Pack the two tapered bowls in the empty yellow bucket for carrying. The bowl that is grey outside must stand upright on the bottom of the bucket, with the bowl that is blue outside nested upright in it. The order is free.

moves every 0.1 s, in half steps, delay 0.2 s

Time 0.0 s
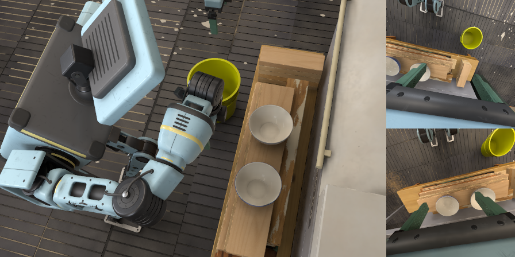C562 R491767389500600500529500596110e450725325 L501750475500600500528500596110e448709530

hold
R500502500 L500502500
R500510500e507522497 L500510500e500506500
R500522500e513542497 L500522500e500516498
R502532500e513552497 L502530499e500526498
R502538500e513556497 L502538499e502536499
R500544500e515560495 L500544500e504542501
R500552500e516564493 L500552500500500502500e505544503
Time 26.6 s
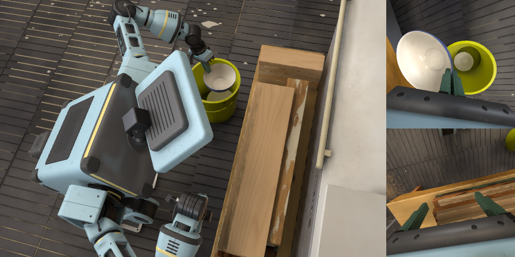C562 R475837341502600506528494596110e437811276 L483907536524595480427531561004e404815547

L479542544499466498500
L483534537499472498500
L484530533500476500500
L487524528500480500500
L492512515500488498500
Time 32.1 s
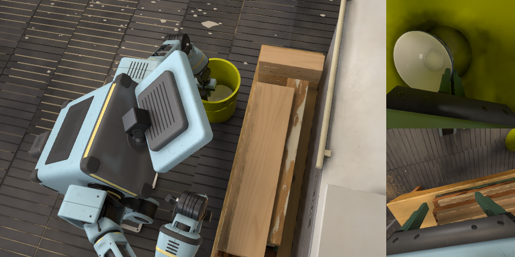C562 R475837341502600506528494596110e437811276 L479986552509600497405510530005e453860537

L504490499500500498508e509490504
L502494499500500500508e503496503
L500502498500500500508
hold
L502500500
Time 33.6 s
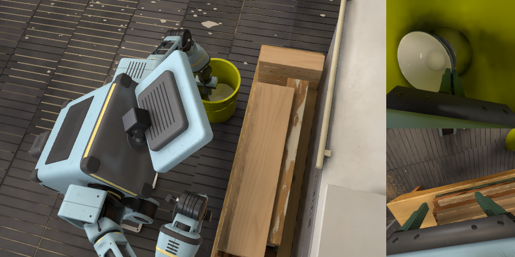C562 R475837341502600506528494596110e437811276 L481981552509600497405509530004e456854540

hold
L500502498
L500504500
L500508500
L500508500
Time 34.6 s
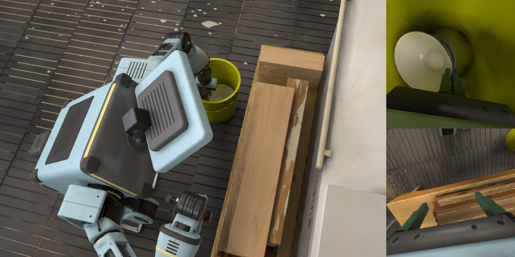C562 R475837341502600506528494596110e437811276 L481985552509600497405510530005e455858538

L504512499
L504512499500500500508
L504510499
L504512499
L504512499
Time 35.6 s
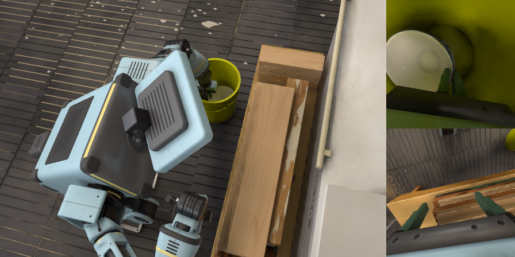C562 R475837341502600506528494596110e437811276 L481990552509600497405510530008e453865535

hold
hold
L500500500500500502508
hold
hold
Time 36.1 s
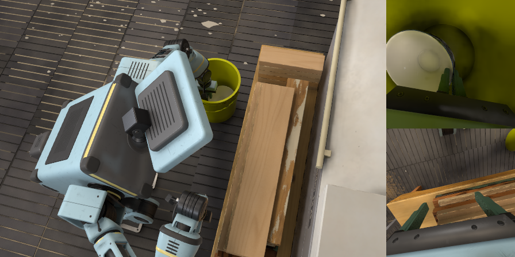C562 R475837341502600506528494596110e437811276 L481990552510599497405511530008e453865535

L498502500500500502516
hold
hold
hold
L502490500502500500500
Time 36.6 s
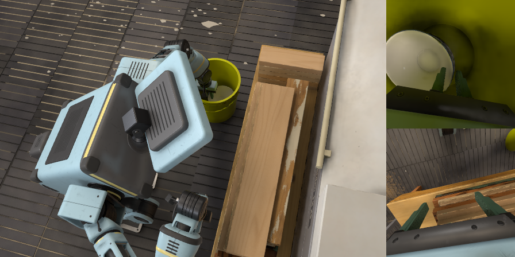C562 R475837341502600506528494596110e437811276 L481990552509600497405510530024e453865535

L500468500501500502500
L500446502501500504500
L497436503501500504500
L498428501
L498418501
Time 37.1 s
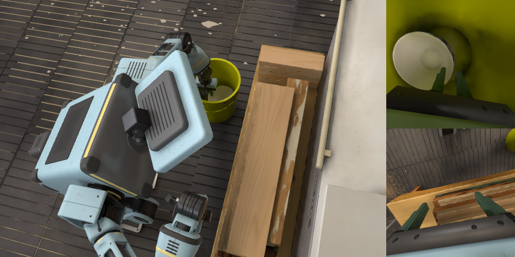C562 R475837341502600506528494596110e437811276 L480980552507600498405507530024e457853540

L500408502500500500503
L498400500500500498500
L498400500499500496504
L498402501497500495500
L498408500496500493500
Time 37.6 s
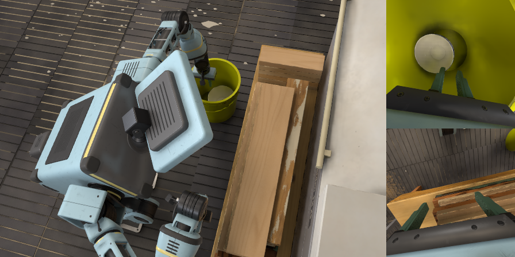C562 R475837341502600506528494596110e437811276 L480955553509600498405509530030e453828547

L496416499496500493500e455426508
L499424498497500493505e452436505
L498432500497500495500e454444502
L498438500497500495500
L500444500
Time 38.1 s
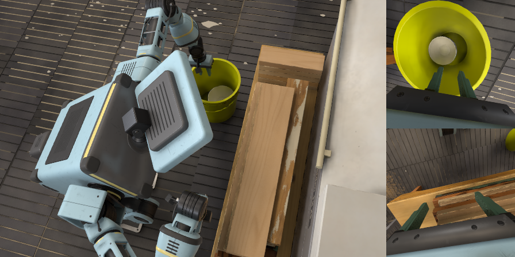C562 R475837341502600506528494596110e437811276 L479933553515599496406515530035e442808549

L500448500499500496503
L500452500499500496500
L500456500499500498500
L500460502499502498500
L500470500499500498500
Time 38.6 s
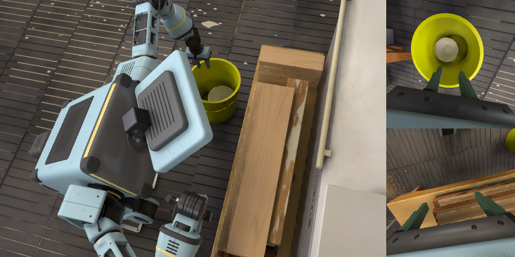C562 R475837341502600506528494596110e437811276 L479918553518598495406519530038e433798547

L500486500499500498500
L500498500498500500503
L500502500500500500500
L500500500
hold
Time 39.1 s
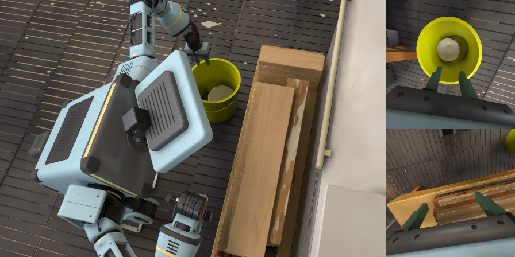C562 R475837341502600506528494596110e437811276 L479915553520598494407520530041e429795547

hold
hold
hold
hold
L500502502
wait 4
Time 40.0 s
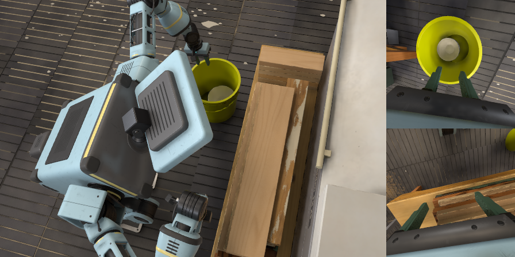C562 R475837341502600506528494596110e437811276 L479915553520598494407520530041e429796547

hold
hold
hold
hold
hold
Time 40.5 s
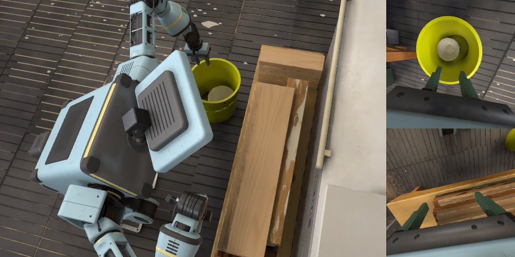C562 R475837341502600506528494596110e437811276 L479915553520598494407520530041e429796547

hold
hold
hold
hold
hold
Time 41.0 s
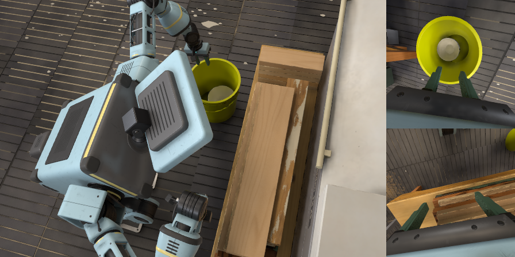C562 R475837341502600506528494596110e437811276 L479915553520598494407520530041e429796547

done
